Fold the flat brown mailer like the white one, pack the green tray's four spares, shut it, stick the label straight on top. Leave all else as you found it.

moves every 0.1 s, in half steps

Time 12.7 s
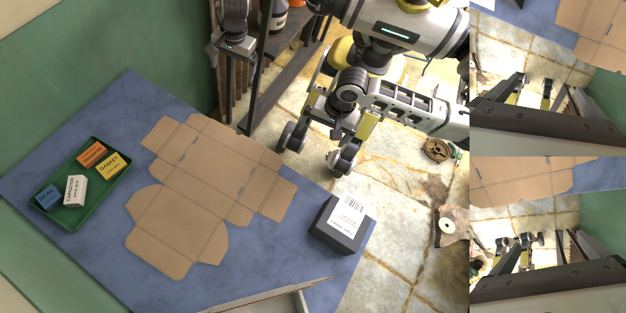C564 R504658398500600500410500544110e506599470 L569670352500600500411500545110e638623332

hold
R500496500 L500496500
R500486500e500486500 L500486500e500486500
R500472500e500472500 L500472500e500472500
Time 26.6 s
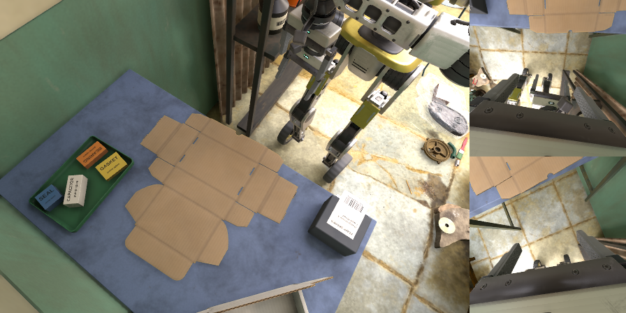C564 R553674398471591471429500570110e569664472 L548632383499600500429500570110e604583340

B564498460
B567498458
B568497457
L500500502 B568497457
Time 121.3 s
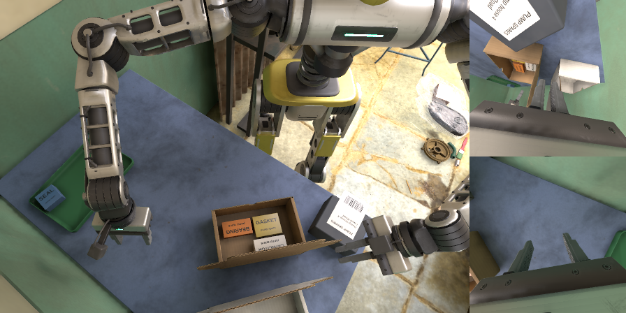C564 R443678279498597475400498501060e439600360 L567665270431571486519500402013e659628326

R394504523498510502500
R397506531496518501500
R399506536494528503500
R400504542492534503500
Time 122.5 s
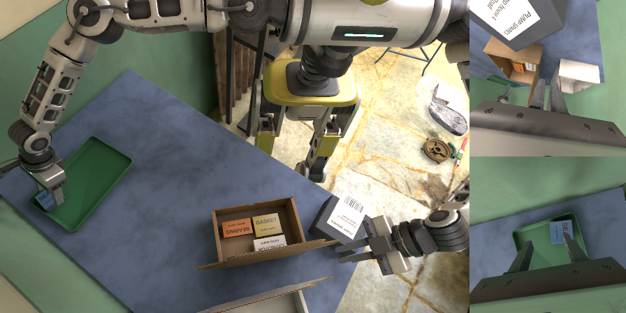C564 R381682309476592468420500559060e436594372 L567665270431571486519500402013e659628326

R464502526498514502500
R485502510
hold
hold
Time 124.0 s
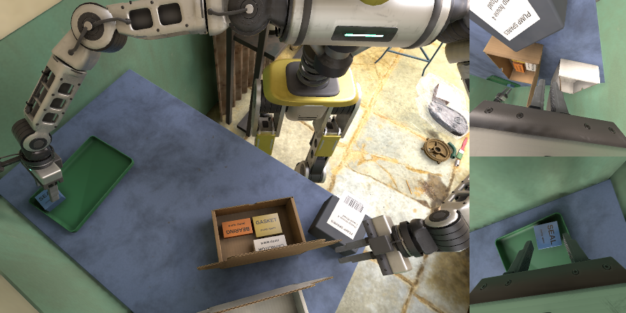C564 R377689312473591469424500566060e437599369 L567665270431571486519500402013e659628326

R500546500500502500496
R500534500
R500518500502500500497
R500506500
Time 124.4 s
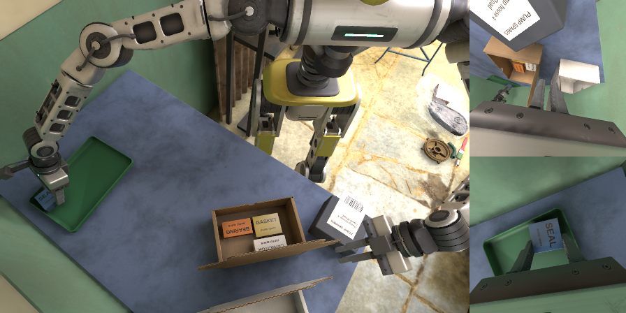C564 R376696312473591469425500566054e439605365 L568665270431571486519500402013e659628326

hold
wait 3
R502502500
R502496500
R502468498
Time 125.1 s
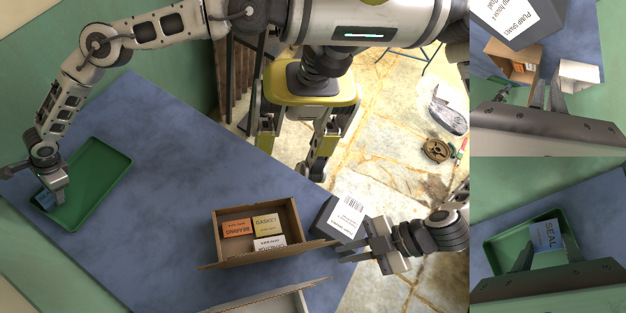C564 R377696312473591469425500566053e438605366 L567665270431571486519500402013e659628326

R503436494500498500500
R521420478500490500500
R544426453500478500500
R563448433500470500500
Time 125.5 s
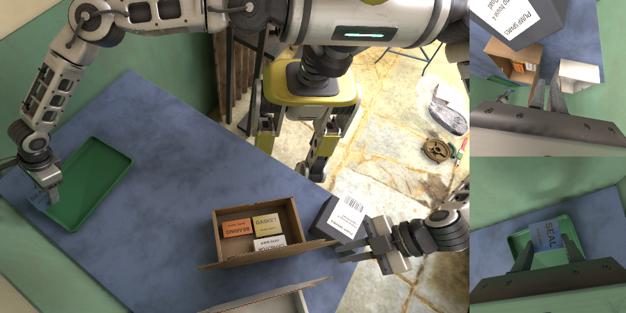C564 R381682307476591467420500560053e436595371 L567665270431571486519500402013e659628326

R574470425500464500500
R586482426500462500500
R595486435498464500500
R603490451498472500500
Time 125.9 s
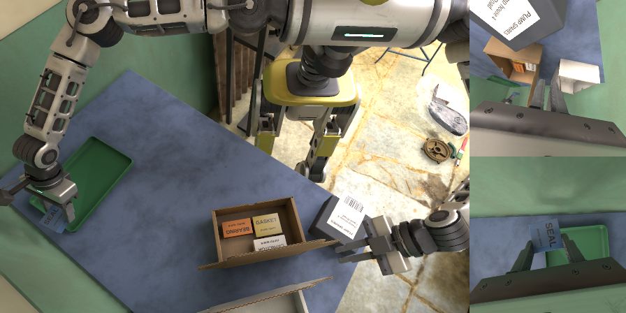C564 R399676292485591462407500536053e436594371 L567665270431571486519500402013e659628326

R607492465500480498500
R610496478500484498500
R611500486500484500500
R612502490500484500500
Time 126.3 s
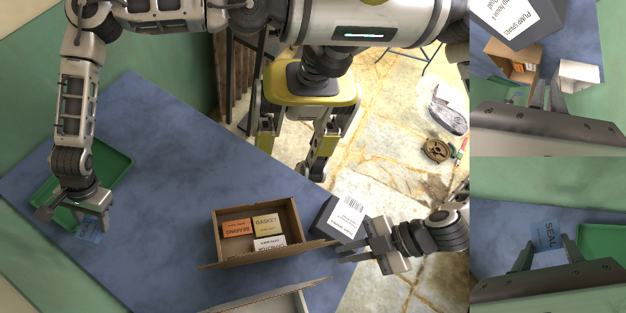C564 R423676286490591460403500523053e436593372 L567665270431571486519500402013e659628326

R614500490500484500500
R614500488500484498500
R614502488500484498500
R612502490500484500500
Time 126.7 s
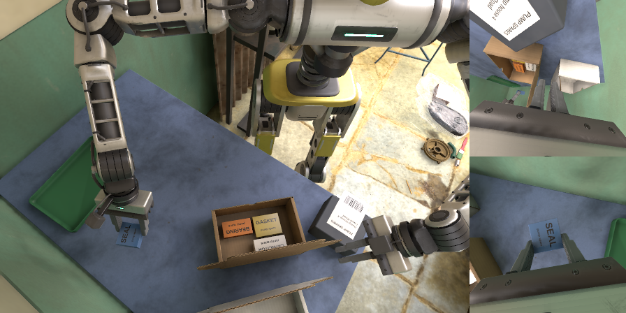C564 R444675284495591460401500513053e436594370 L567665270431571486519500402013e659628326

R614502490500484500500
R612500490500486500500
R612500488500486498500e511530457
R612500490500484498500e514530453
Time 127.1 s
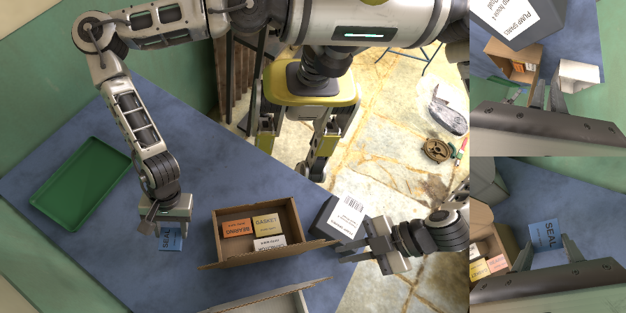C564 R472676282500591459400500501053e438601363 L567665270431571486519500402013e659628326

R614500490500482500500e519534448
R614502490500484500500
R612500490500484500500
R602500491500486500500
